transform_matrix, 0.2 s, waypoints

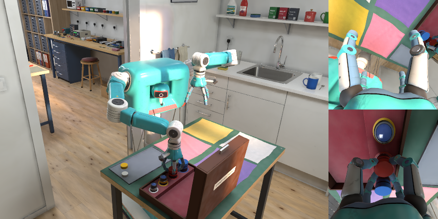R 558 -255 71, 0 0 -100, -84 53 0, 36, tips 0 -24 122, 26 0 122, 0 26 122, -24 0 122. L 390 26 319, 0 0 -100, 100 -9 0, 126, tips 0 73 123, 73 0 123, 0 -73 123, -73 0 123. Base. Camera 1367 -912 847, -74 54 -41, 58 81 2
right matrix: -0.535 -0.845 -0.001 0.558 -0.845 0.535 0.004 -0.255 -0.003 0.003 -1.000 0.071; gripper: 0.036; thumb: 0.000 -0.024 0.122; index: 0.026 0.000 0.122; middle: 0.000 0.026 0.122; ring: -0.024 0.000 0.122
left matrix: 0.085 0.996 -0.003 0.390 0.996 -0.085 -0.003 0.026 -0.003 -0.003 -1.000 0.319; gripper: 0.126; thumb: 0.000 0.073 0.123; index: 0.073 0.000 0.123; middle: 0.000 -0.073 0.123; ring: -0.073 0.000 0.123
base: 0.000 0.000 0.000

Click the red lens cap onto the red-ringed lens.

right matrix: -0.536 -0.844 -0.010 0.554 -0.844 0.536 0.001 -0.258 0.005 0.009 -1.000 0.069; gripper: 0.022; thumb: 0.000 0.000 0.109; index: -0.009 0.002 0.100; middle: 0.001 -0.009 0.101; ring: 0.010 0.003 0.102
left matrix: 0.090 0.996 -0.007 0.390 0.996 -0.090 0.000 0.026 -0.001 -0.007 -1.000 0.318
base: 0.000 0.000 0.001
